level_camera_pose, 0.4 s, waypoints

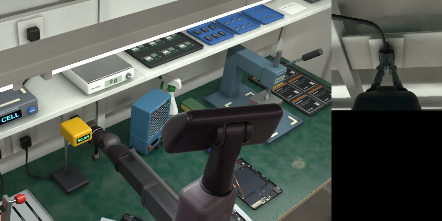R -211 1114 1360, -65 24 72, -75 0 -67, 0. Camera 1260, 6 60 80, 100 -10 0
R447778590435524572425500433000

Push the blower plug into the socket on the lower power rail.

R456779583435524572425495434000
